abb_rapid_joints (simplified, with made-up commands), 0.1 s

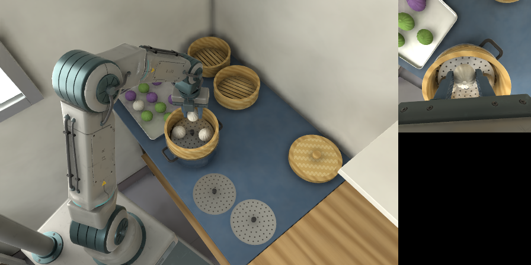R joints -20 23 -15 113 8 44 -28, 509 58 159, 0 0 -100, 48 -88 0, 39. Torso joints 540. Camera 67 -350 1042, 38 34 -86, 59 -81 -5
MoveAbsJ [-19.7,23.3,-14.8,113.2,8.0,44.4,-28.2], v10, fine, tool0;
g_MoveTo 39.0;
Set_torso [540.3];

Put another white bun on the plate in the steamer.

MoveAbsJ [-20.0,26.6,-15.3,114.6,10.3,40.0,-30.1], v300, fine, tool0;
g_MoveTo 37.8;
